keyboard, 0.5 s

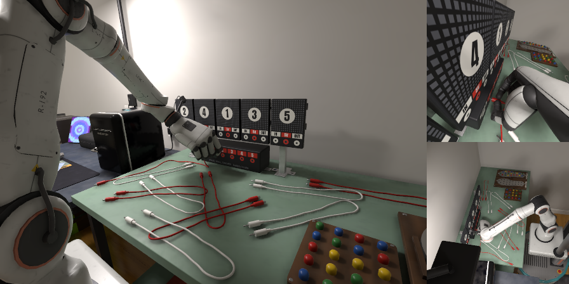R -27 279 760, 26 90 35, 80 0 -61, 0, tips 24 53 155, 26 79 157, 9 65 88, -14 61 79, -31 59 72. Base. Camera 1097, -2 28 96, 100 6 0

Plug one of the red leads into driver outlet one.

> d2 f1 w1 thumb 1 5 -3 index 1 -5 -4 middle 0 -1 1
